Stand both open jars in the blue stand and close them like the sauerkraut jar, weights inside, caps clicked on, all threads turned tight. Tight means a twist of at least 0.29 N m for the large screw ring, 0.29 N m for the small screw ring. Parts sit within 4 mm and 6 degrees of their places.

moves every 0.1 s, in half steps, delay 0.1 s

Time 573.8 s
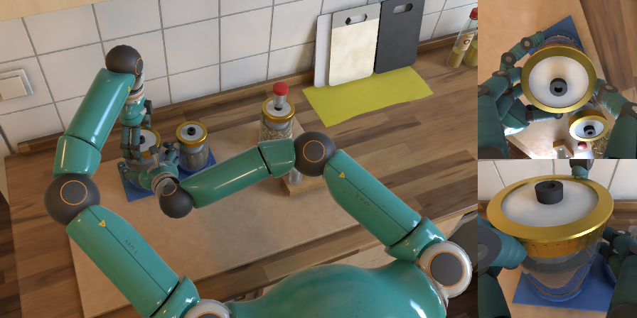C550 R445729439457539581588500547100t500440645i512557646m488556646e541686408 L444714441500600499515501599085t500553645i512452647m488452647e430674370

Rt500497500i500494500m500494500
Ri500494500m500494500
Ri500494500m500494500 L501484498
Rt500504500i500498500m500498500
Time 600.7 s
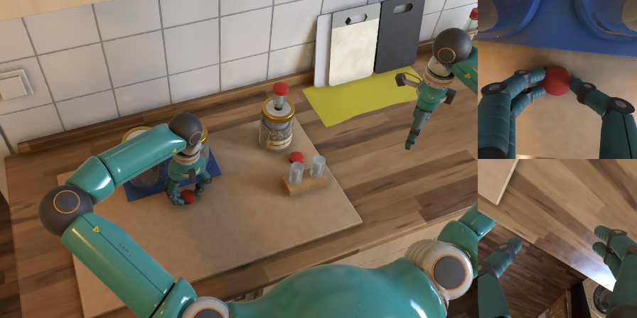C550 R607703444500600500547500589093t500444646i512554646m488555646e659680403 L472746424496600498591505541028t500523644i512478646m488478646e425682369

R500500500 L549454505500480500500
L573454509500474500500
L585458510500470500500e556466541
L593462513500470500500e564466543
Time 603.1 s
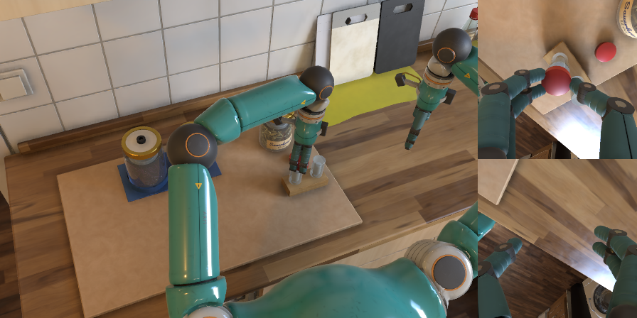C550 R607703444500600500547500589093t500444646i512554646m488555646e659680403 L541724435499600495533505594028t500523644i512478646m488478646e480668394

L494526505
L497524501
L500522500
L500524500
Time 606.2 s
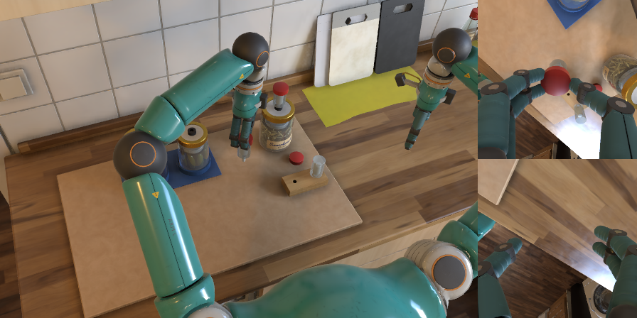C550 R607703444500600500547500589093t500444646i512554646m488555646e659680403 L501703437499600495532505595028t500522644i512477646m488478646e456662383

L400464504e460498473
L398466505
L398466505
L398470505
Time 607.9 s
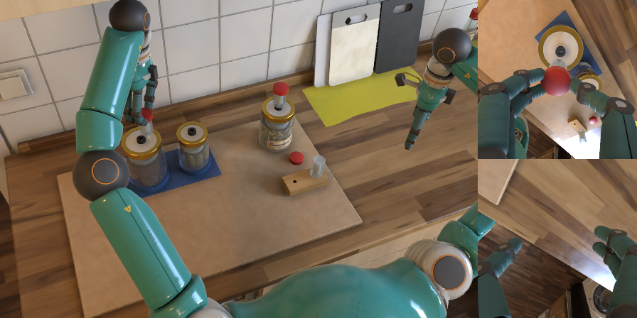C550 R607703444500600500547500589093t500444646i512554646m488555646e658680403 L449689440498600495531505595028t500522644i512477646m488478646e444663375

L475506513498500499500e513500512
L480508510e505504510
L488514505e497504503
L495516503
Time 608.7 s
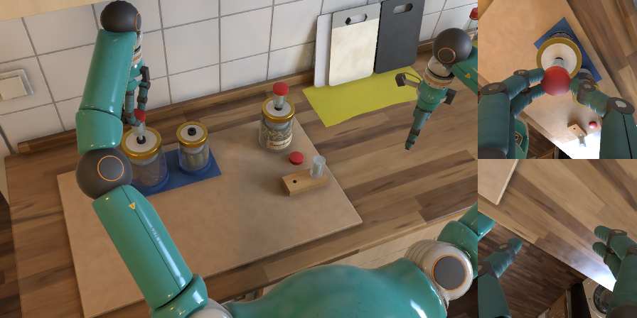C550 R607703444500600500547500589093t500444646i512554646m488555646e659680403 L445692442499600495531505595028t500522644i512477646m488478646e445663376

hold
hold
L497518501
L497526501498500499500
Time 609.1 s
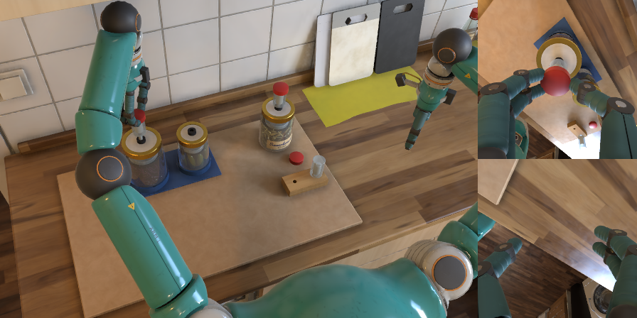C550 R607703444500600500547500589093t500444646i512554646m488555646e659680403 L445693442499600495531505595028t500522644i512477646m488478646e444663375

L497530501
L497532503
L497524503
L497514503
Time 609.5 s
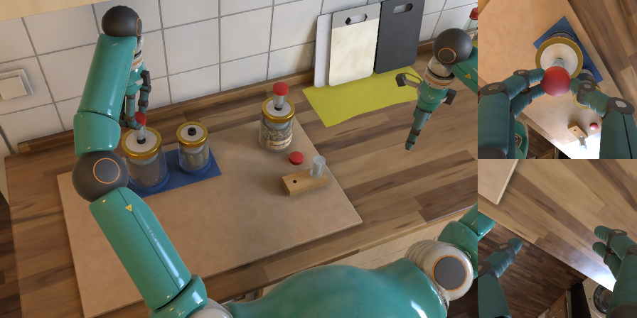C550 R607703444500600500547500589093t500444646i512554646m488555646e659680403 L445696441499600495531505595028t500522644i512477646m488478646e443664375

hold
hold
L497518501
L497524501
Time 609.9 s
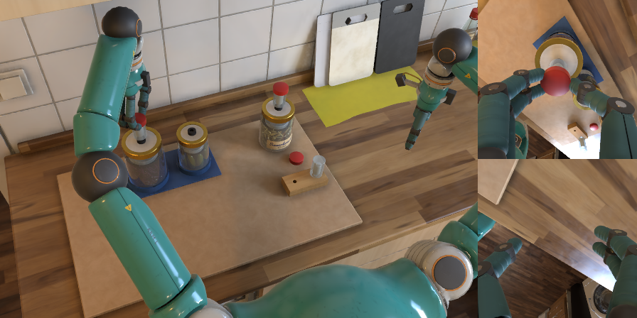C550 R607703444500600500547500588093t500444646i512554646m488555646e659680403 L445696441499600495531505595028t500522644i512477646m488478646e442665375

L497528503
L497528503
L497520503
L497514503
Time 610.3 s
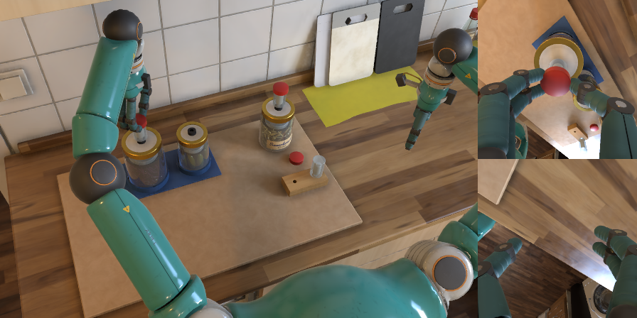C550 R607703444500600500547500589093t500444646i512554646m488555646e658680403 L445697441499600495531505595028t500522644i512477646m488478646e442665375

L497508503
L497504503
L497504501
hold
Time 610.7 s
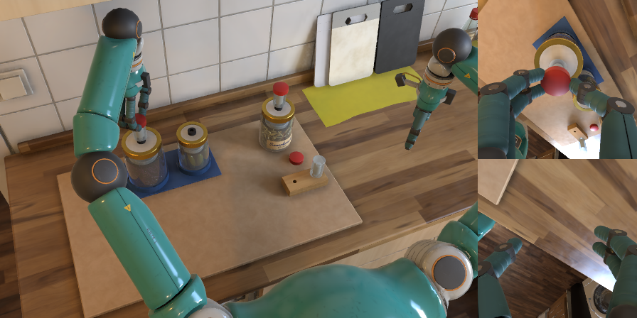C550 R607703444500600500547500588093t500444646i512554646m488555646e658680403 L445696442499600494531506595028t500522644i512477646m488478646e442665375

hold
L499504502500502500500t500482494i500515496m500514496
L499504502500504500500t500500499i500501500m500501500
L500504500500504500500t500501500i500499500m500499500
L498504499500504500500t500502500i500498500m500498500
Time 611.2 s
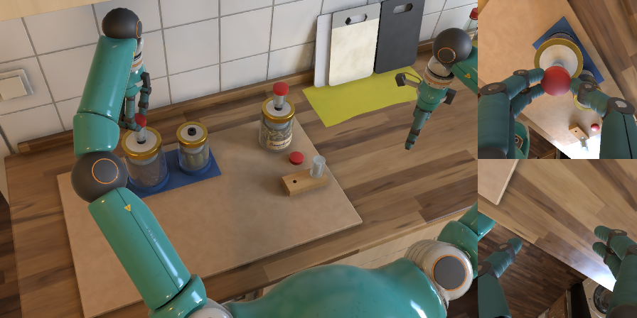C550 R607703444500600500547500589093t500444646i512554646m488555646e658680403 L445696442499600494533506594032t500524644i512476646m488477647e442665375

L499504502500504500500t500503500i500497500m500497500
L499504502t500508501i500492500m500490500
Lt500512501i500489500m500487500
Lt500509501i500492500
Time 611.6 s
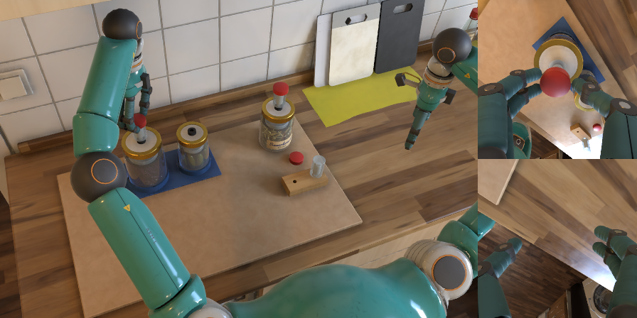C550 R607703444500600500547500589093t500444646i512554646m488555646e658680403 L445697442499600494535506594046t500531645i512469646m488468647e442665375

Lm500496500
L500498500
L500484500
L504470499500498500500
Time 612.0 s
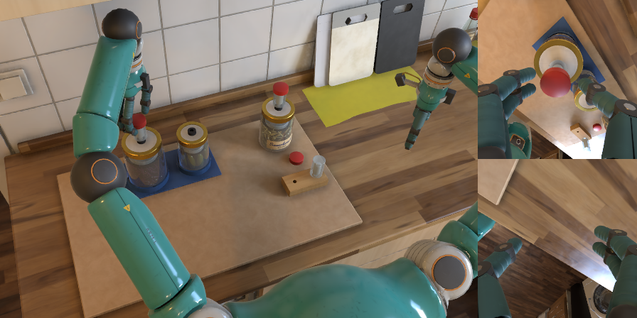C550 R607703444500600500547500589093t500444646i512554646m488555646e658680403 L445696442499600494535506594055t500536645i512465646m488464647e443665376

L520466502500488500500
L538470506502474501500
L566490511504460501500
L588512513504450501500
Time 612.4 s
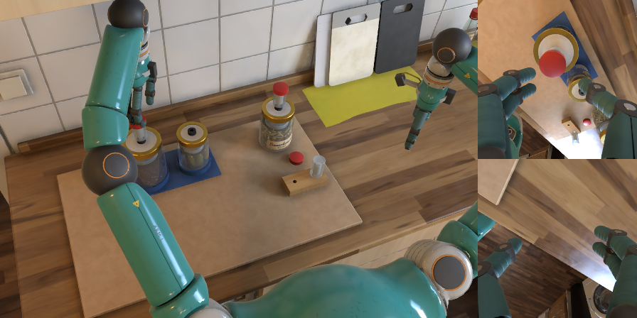C550 R607703444500600500547500589093t500444646i512554646m488555646e658680403 L453690443499600496517504598055t500536645i512465646m488464647e448662377

L596528516504448501500
L598534516504444499500e521490507
L596540516504444499500e523490507
L594542515504444499500e525494512
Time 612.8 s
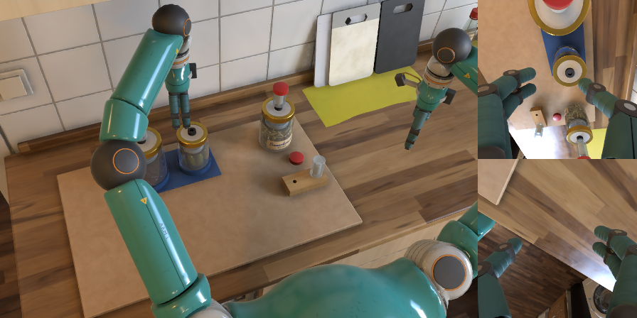C550 R607703444500600500547500589093t500444646i512554646m488555646e658680403 L477698447500600499472501596055t500536645i512465646m488464647e452660379

L592546515504444499500e529496515
L592548515503444497500e534498517
L590548514503444497500e536502520
L590548514503444497500e534512525
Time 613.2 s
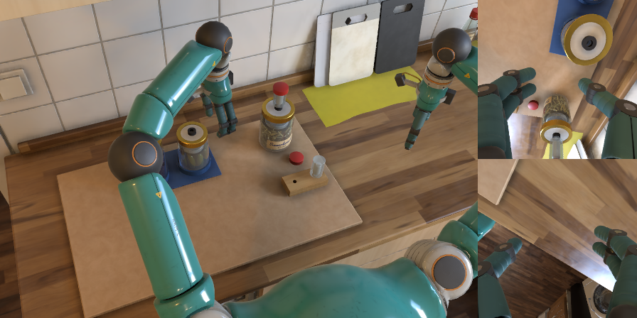C550 R607703444500600500547500589093t500444646i512554646m488555646e659680403 L495708450501600502439499579055t500536645i512465646m488464647e460660383

L590550514505444497500e535514528
L589552516504444495500e544512527
L590552514504444495500
L587554515504444495500
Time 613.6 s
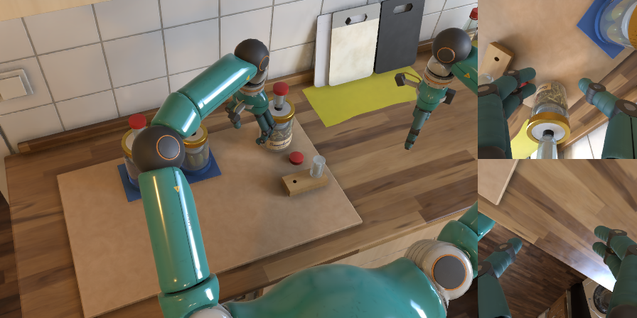C550 R607703444500600500547500589093t500444646i512554646m488555646e659680403 L514719453502600505412499548055t500536645i512465646m488464647e470662389

L588554513504444495500
L586554515504444495500
L582552513504446495500
L576548512502452492500
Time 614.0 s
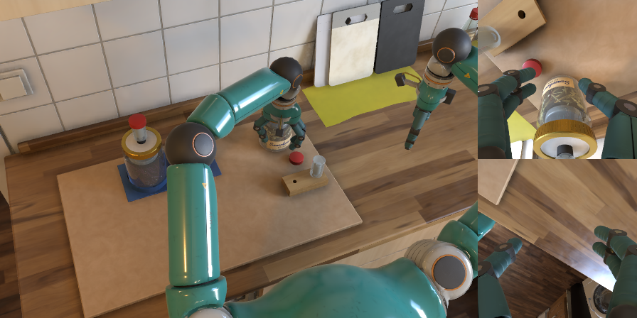C550 R607703444500600500547500589093t500444646i512554646m488555646e658680403 L533731456503600509400502508055t500536645i512465646m488464647e484666393

L558538510502464494500
L536524507501476496500
L516510503501488498500
L504504499
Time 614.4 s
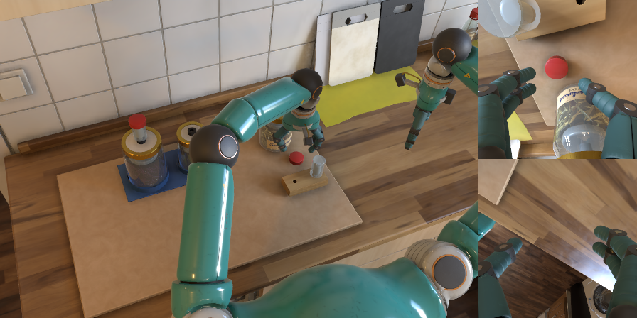C550 R607703444500600500547500589093t500444646i512554646m488555646e659680403 L543736457504599510401505489055t500536645i512465646m488464647e492669395

hold
hold
L499514502t500496500i500504500m500504500
L501528504t500495500i500505500m500505500
L501536503m500505500
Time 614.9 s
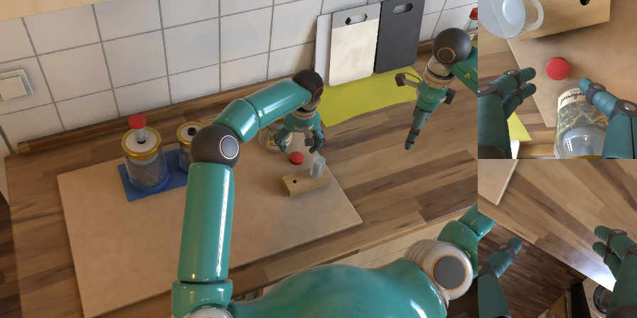C550 R607703444500600500547500589093t500444646i512554646m488555646e659680403 L543739457504599510401505489052t500535645i512466646m488466647e492670396

L502536501t500495500i500505500m500505500
L500530500t500495500i500505500m500505500
L500524500t500495500i500505500m500505500
L500514500t500495500i500505500m500505500
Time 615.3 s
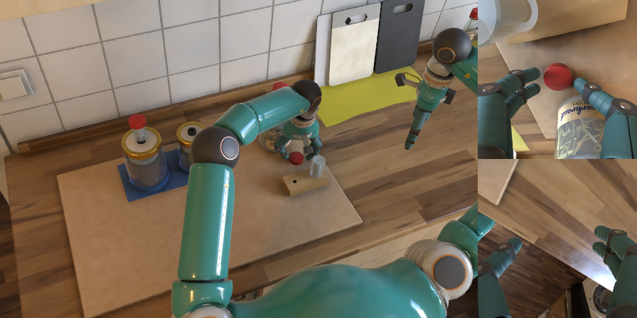C550 R607703444500600500547500589093t500444646i512554646m488555646e659680403 L543746458504599510401505489040t500529645i512472646m488471647e491673397

Lt500495500i500505500m500505500
Li500505500m500505500
Lt500501500i500500501m500505500
Lt500501500i500499500m500506500
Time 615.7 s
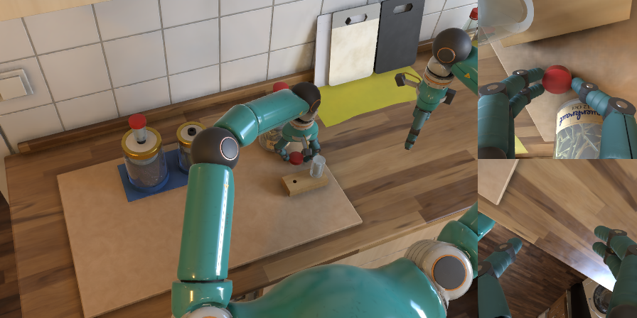C550 R607703444500600500547500589093t500444646i512554646m488555646e659680403 L542746458503599510401505489034t500527646i512476647m488477647e491673397

Lt500492498i500506498m500505498
Lt500477492i500517494m500515494
Lt500465484i500526490m500524490
Lt500464482i500527489m500526489
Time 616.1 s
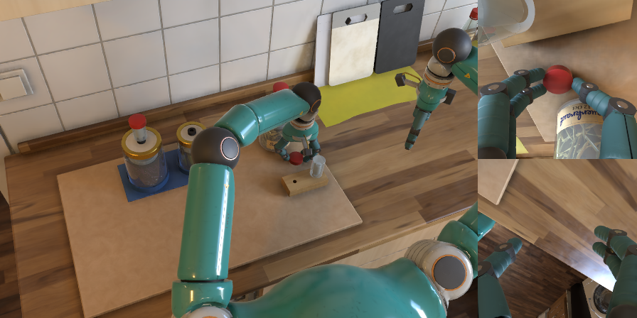C550 R607703444500600500547500589093t500444646i512554646m488555646e659680403 L543746458503599510401505489030t500525645i512477646m488479646e491673397

Li500527489m500527489
Li500528489
Lm500527488
L500500500
L500490500
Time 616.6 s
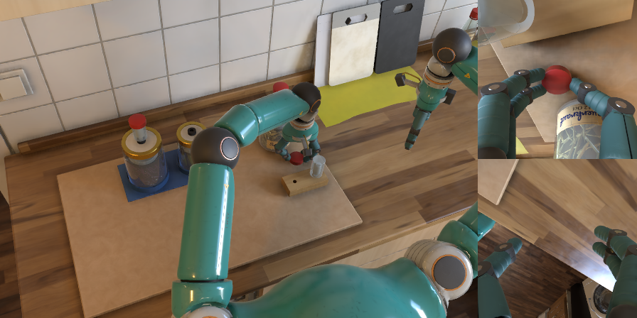C550 R607703444500600500547500589093t500444646i512554646m488555646e659680403 L543747458504599510401505489028t500523644i512477646m488479646e491673397

L502474501500502500500
L503448497502510501500
L507428490500522500500
L517416480500528500500
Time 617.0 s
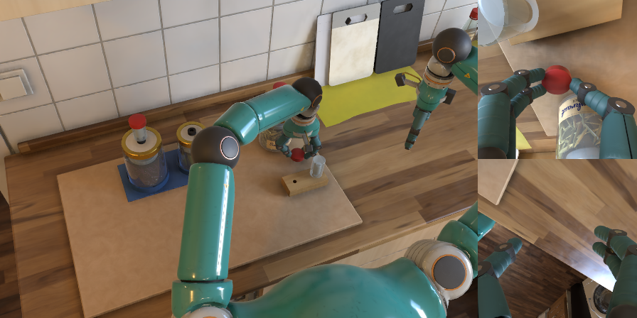C550 R607703444500600500547500589093t500444646i512554646m488555646e659680403 L543739457504599510400505494028t500523644i512477646m488479646e491669395

L526416471500532500500
L539426458500534500500
L544448449500530500500e501486490
L537478455500522500500e495502503
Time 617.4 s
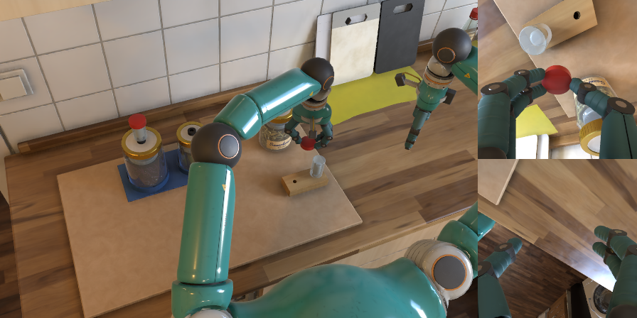C550 R607703444500600500547500589093t500444646i512554646m488555646e659680403 L550722450506599509402505518028t500523644i512477646m488479646e492664392

L524502472498514499500e494508506
L510508488498508499500
hold
hold
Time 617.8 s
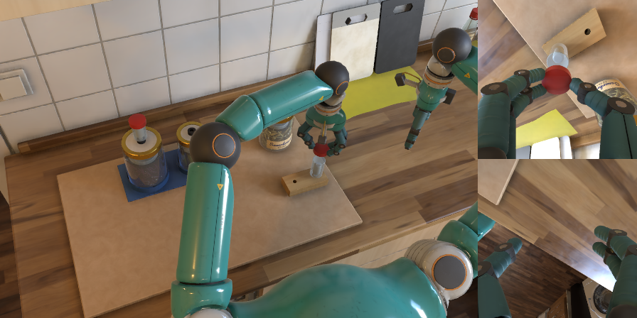C550 R607703444500600500547500589093t500444646i512554646m488555646e659679403 L554721444507599508404505527028t500523644i512477646m488479646e492665393

L500500500
L501502498
L497508489
L493514481e477500499
L493520481e475508505
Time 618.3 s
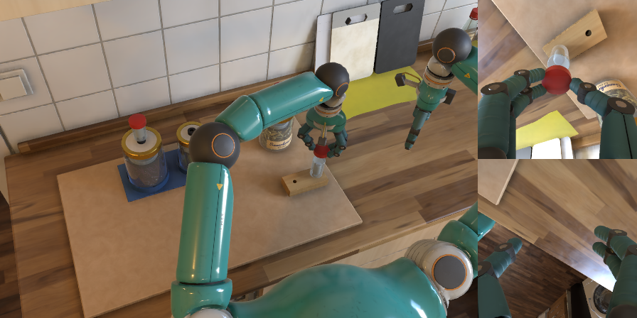C550 R607703444500600500547500589093t500444646i512554646m488555646e659680403 L554722443507599508404505527028t500523644i512477646m488479646e489664393

L497524489e482514509
L499524496e489512507
L501524498
L500522500
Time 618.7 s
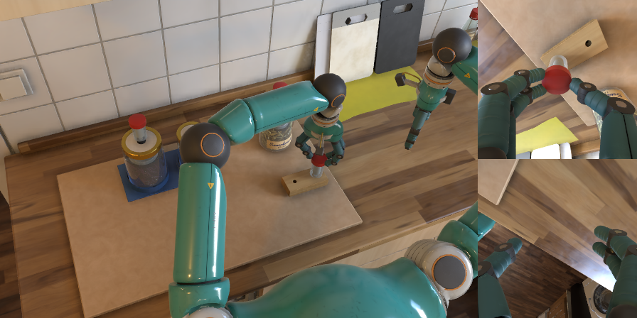C550 R607703444500600500547500589093t500444646i512554646m488555646e659680403 L553727441508599508404505527028t500523644i512477646m488479646e487667394

L498524499
L500532500
L500536500
L500536500
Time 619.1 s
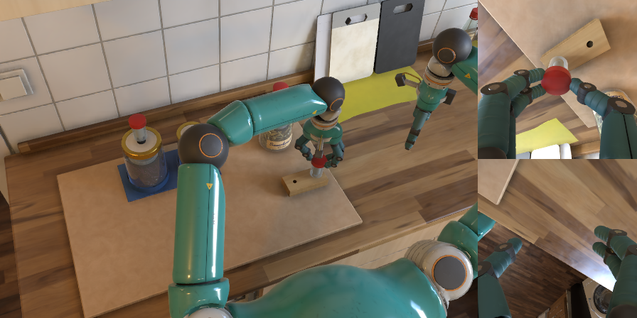C550 R607703444500600500547500589093t500444646i512554646m488555646e659680403 L553728441508599509404506527028t500523644i512477646m488479646e486667394

hold
hold
L500524500
L500514500
L500504500
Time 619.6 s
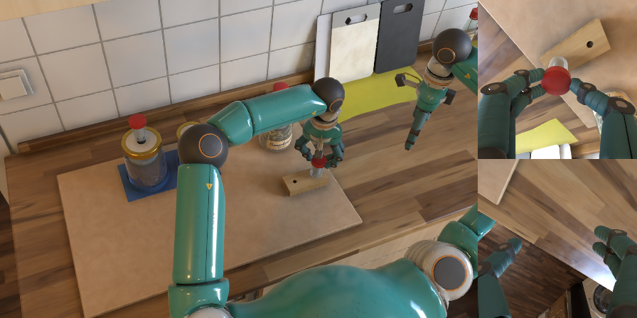C550 R607703444500600500547500588093t500444646i512554646m488555646e659680403 L553728441508599508404505527028t500523644i512477646m488478646e486667394

L500494500
L500486500
L500480500
L500486500
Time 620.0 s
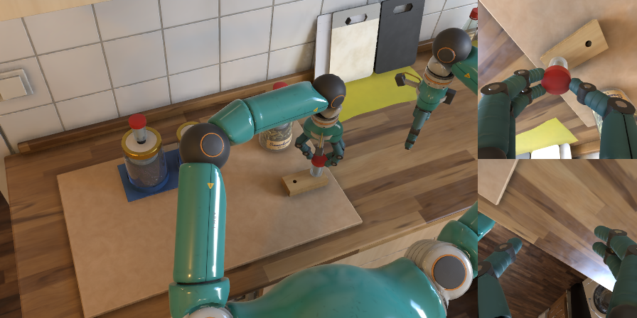C550 R607703444500600500547500588093t500444646i512554646m488555646e659680403 L553726441507599508404505527028t500523644i512477646m488478646e487666394

hold
hold
hold
L500484500
L496470501
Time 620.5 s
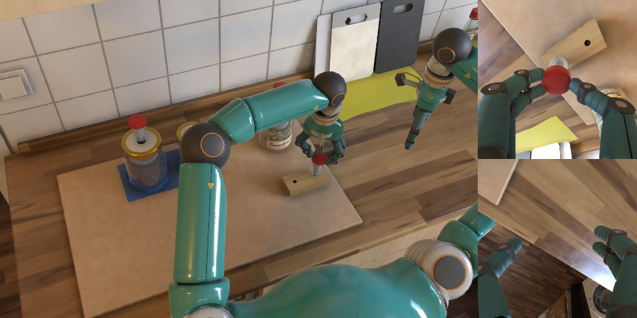C550 R607703444500600500547500589093t500444646i512554646m488555646e659680403 L553724441508599508404505527028t500523644i512477646m488478646e487666393

L469458505
L439452512
L416450519
L407456523
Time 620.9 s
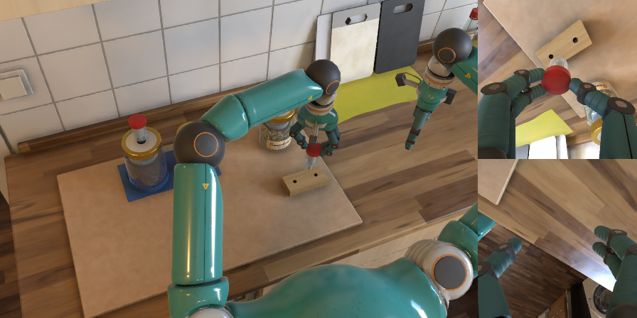C550 R607703444500600500547500589093t500444646i512554646m488555646e659680403 L542714443508599508404505527028t500523644i512477646m488478646e480663391

L402460523
L400460523
L401462521
L398464522
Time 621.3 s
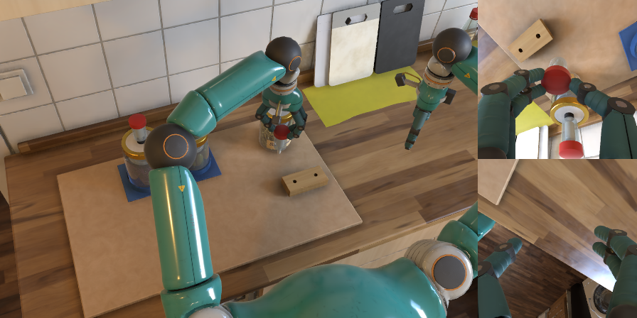C550 R607703444500600500547500589093t500444646i512554646m488555646e659680403 L523706448508599508404505527028t500523644i512477646m488478646e468662388

L398466522
L398468522
L398470524502498501500
L398472524
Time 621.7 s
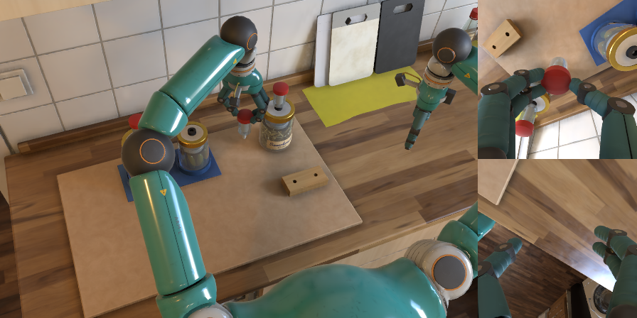C550 R607703444500600500547500589093t500444646i512554646m488555646e659680403 L501699452508599508404505527028t500523644i512477646m488478646e460663385

L398476522
L405482522
L427492517
L455502511
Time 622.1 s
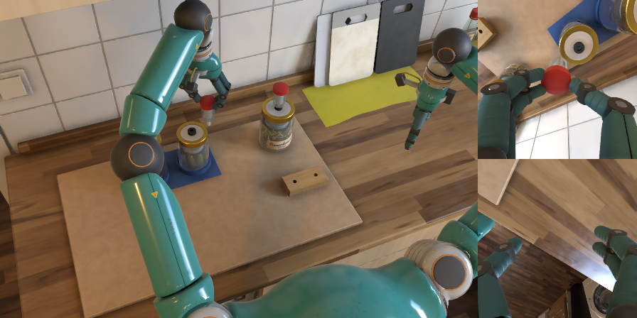C550 R607703444500600500547500589093t500444646i512554646m488555646e659680403 L479694457508599509404505526028t500523644i512477646m488478646e457665386

L479504506
hold
L500500500
hold
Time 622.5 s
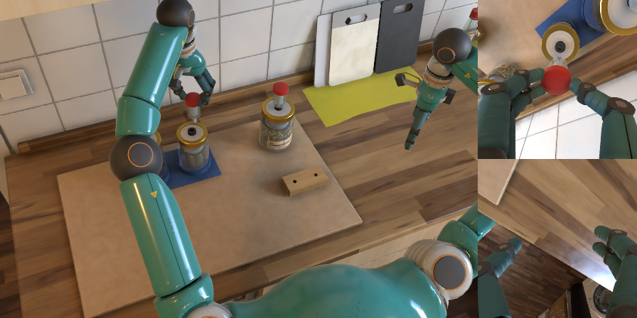C550 R607703444500600500547500589093t500444646i512554646m488555646e659680403 L475695458507599508404505526028t500523644i512477646m488478646e457666386

hold
L497500489498500499500
L495500477496500499500
L491502476
L494508479498502499500
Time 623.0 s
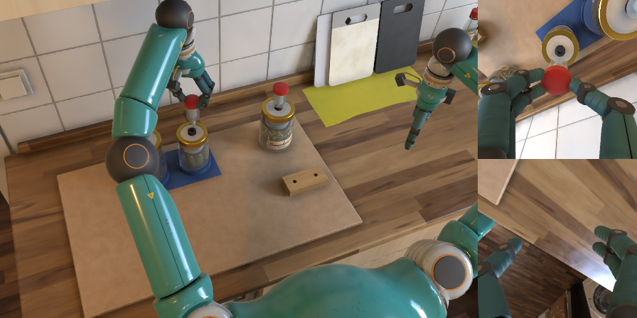C550 R607703444500600500547500589093t500444646i512554646m488555646e659680403 L474695455508599507404506526028t500523644i512477646m488478646e453665383

L497512489e485498489
L499514497498500499500e494498494
L500514500
L500512500
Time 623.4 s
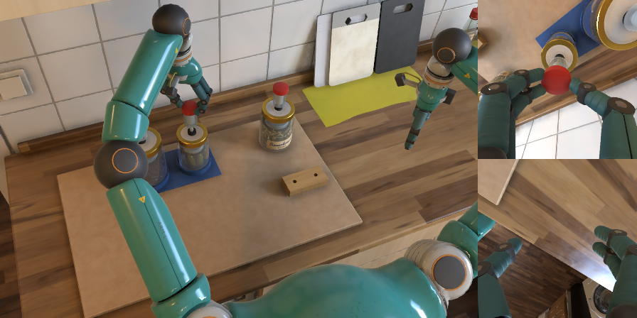C550 R607703444500600500547500589093t500444646i512554646m488555646e659680403 L474698453508599506404506527028t500523644i512477646m488478646e450665382

L500508500
hold
hold
hold
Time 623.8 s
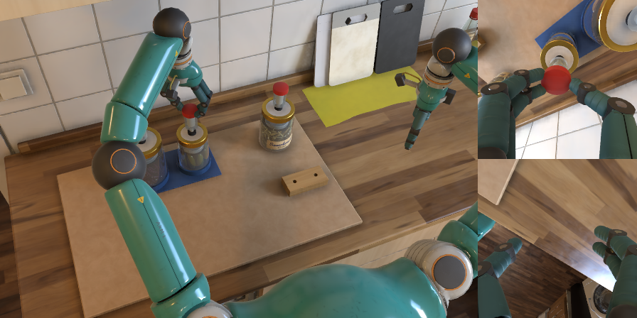C550 R607703444500600500547500589093t500444646i512554646m488555646e659680403 L474699453508599506404506527028t500523644i512477646m488478646e450665382

L500506500
L500514500
L498516499
L500514500
L500508500
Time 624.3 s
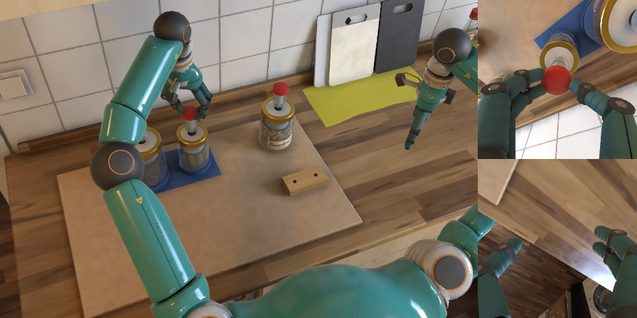C550 R607703444500600500547500589093t500444646i512554646m488555646e659680403 L473701453508599506404506527028t500523644i512477646m488478646e448666381

hold
hold
L500504500500502500500t500475489i500522491m500521492
L500504500500504500500t500491497i500508498m500508498
L500504500500506500500t500501500i500499500m500499500
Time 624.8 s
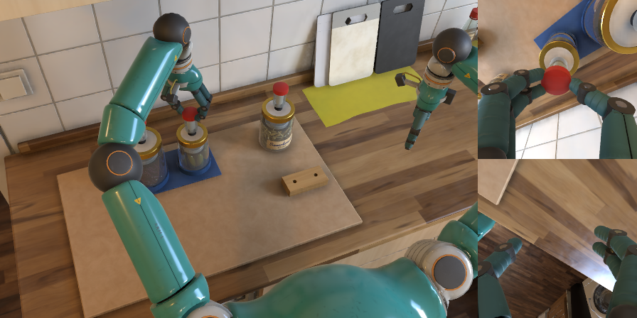C550 R607703444500600500547500589093t500444646i512554646m488555646e659680403 L473701453508599506404506528029t500523644i512477646m488478646e448666381

L500504500500506500500t500502500i500498500m500498500
Lt500503500i500497500m500497500
Lt500503500i500496500m500497500
Lt500512501i500489500m500488500
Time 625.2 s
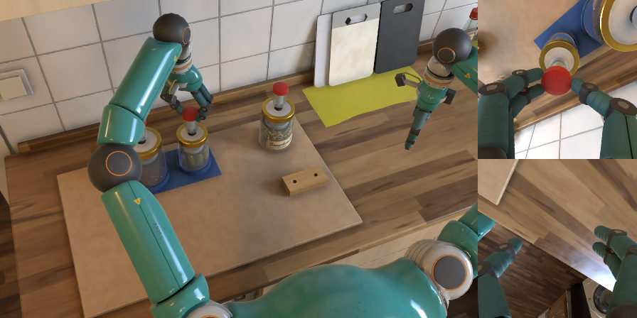C550 R607703444500600500547500589093t500444646i512554646m488555646e659680403 L474702453509599506405506530035t500526644i512474647m488475646e448667381

Lt500510501i500491500m500489500
Lm500492500
Lt500502501i500498500m500498500
L500488500t500509501i500491500m500491500
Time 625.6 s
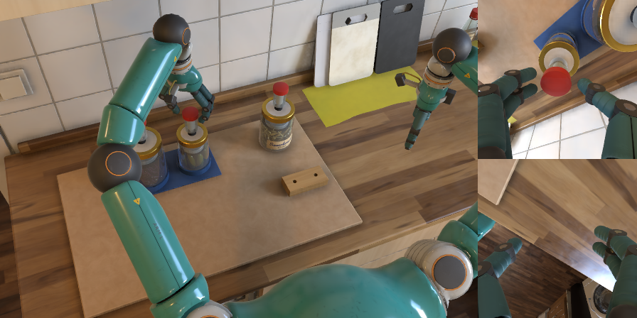C550 R607703444500600500547500589093t500444646i512554646m488555646e659680403 L473702453508599506405506530054t500536645i512465647m488465646e448667381

L500472500t500517500i500483500m500483500
L514456488499500502500t500517500i500483500m500483500
L531450470496500505500
L550456449496500507500
